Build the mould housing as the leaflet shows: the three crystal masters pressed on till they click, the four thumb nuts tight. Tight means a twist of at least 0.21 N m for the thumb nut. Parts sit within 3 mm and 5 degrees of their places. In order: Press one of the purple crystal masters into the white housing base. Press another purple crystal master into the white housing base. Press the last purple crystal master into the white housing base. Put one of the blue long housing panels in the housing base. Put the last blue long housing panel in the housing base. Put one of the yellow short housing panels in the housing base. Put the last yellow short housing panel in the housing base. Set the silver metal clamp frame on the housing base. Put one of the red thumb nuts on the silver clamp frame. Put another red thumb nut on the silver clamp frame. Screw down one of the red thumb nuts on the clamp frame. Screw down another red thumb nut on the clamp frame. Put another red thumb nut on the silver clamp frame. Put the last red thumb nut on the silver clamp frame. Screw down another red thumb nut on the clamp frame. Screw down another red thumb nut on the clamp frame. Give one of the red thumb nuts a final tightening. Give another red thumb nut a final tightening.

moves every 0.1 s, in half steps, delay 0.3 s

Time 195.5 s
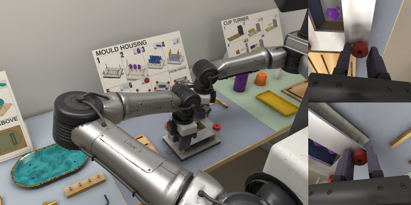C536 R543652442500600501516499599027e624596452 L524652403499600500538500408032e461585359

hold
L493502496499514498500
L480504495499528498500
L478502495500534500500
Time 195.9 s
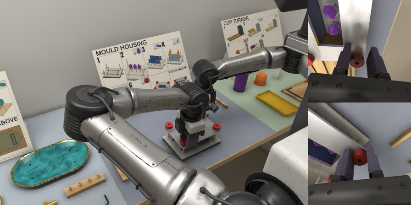C536 R543652442500600501516499599027e623596452 L527652405499600500538500408032e462585361

L487500497500534500488
L496500499500522500500
hold
hold
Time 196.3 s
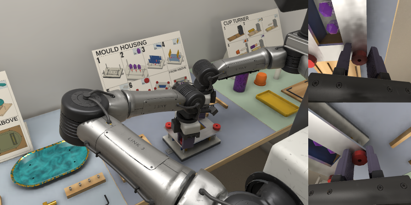C536 R543652442500600501516499599027e623596452 L524652404500600500519500402032e460586358

hold
hold
L500500500500506500500
L500500500500544500500
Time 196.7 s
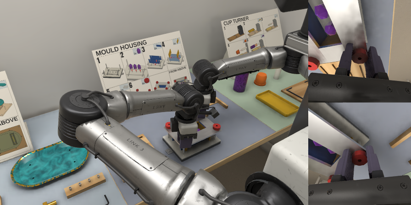C536 R543652442500600501516499599027e623596452 L524652404500600500513500401026e460586358

L500500500500586500500
L500500500500606500500e500500500
L500500500500602500500
L502500499500566500500
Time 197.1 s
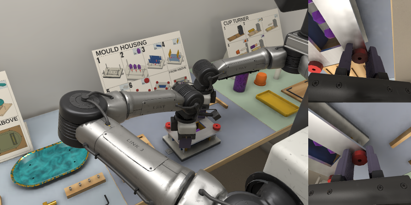C536 R543652442500600501516499599027e623596452 L524652404500600500482500402028e459587358

hold
hold
hold
hold
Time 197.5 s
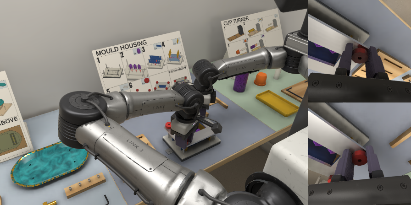C536 R543652442500600501516499599027e623596452 L524652404500600500438500421027e459587358

hold
hold
hold
R500500500
hold
hold
hold
R502500499500500500510 L502502499500502500510
L502502499500502500509
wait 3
R500500500
hold
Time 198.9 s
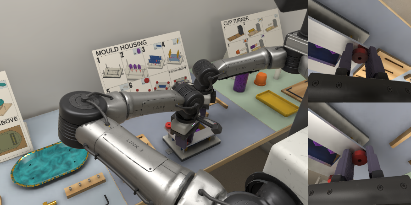C536 R543652442500600501516499599036e624596452 L524652404499600500438500422027e459587358

hold
R502492499 L498490501
R506470500 L494468500
R526450504501500504500 L477450498502496499500
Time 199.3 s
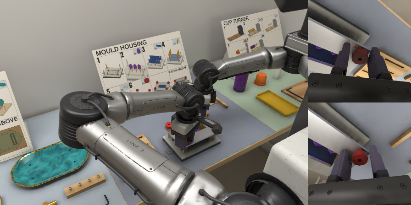C536 R543652442500600501516499599037e623596452 L524653404500600500437500422036e460587358

R558444510501500512500 L440444499505488497500
R578446513503500526508 L421450500511474493505
R565454512506500546500 L436462502521452486500
R546460509507498560523 L459474502528434480508e462500425
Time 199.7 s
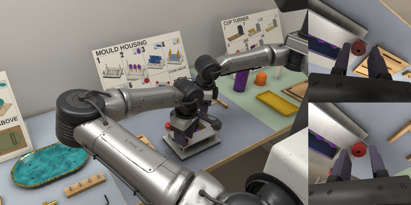C536 R547644443497600501516499599037e632592452 L520645404500600501439501421036e456583351

R533464508509498566500 L472478505530428474500e467506430
R527464508509500568500 L477480506529428468504
R524464506509500568500 L479480506525430462500
R524466506509498560500 L481480505522432459512
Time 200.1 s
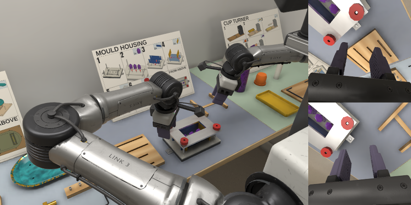C536 R559635445462592506515500599047e662595448 L508637404508598519475521405044e447583335

R520472505506498546500 L481480505521434453500
R513482503504500532500 L479480506522436449500
R504492501502500516500 L477480506519438446500e485528436
L479478506516442442500e488524439
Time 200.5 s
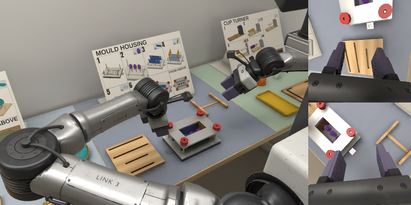C536 R565626446423563511515500599060e682602439 L503632406520586547539537416060e442589321

L481478505516448440500
L483480505514456443500
L486486502509468454500
L490490501505480470500
